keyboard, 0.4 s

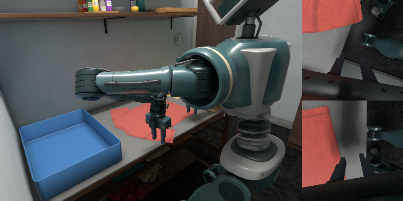R 225 500 974, 2 100 0, 75 -2 -66, 35. L 17 492 697, 1 100 1, 75 0 -66, 40. Base. Camera 570, -1 40 92, 100 4 0

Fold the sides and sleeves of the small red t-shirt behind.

B 52 -57 -2.6
